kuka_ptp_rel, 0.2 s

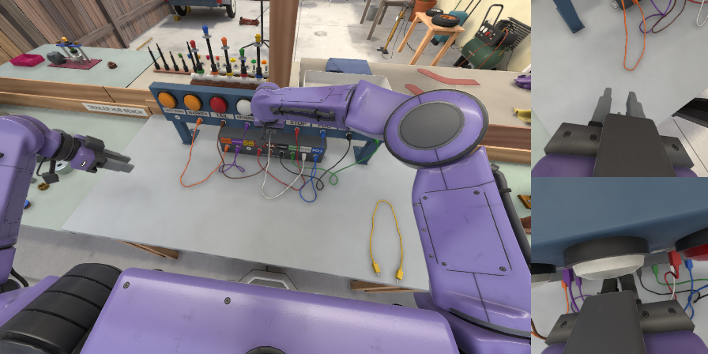R joints 119 -7 50 67 -57 -63 87, 637 52 173, 51 -1 -86, -2 -100 0, 12. L joints 150 117 53 109 -47 -114 -5, 408 489 184, 36 -35 -87, -71 -71 0, 29. Torso joints 741. Base. Head 7 56. Camera 119 9 625, 55 7 -83, 12 -99 0

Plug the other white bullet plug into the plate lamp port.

R: PTP_REL {A1 -1.16, A2 -0.16, A3 0.52, A4 -2.13, A5 0.11, A6 -0.75, A7 -1.19}
R: GRIP(0.3)
L: PTP_REL {A1 0.00, A2 -0.12, A3 0.05, A4 -0.05, A5 0.12, A6 -0.05, A7 0.08}
SET_torso({t1 -0.9})
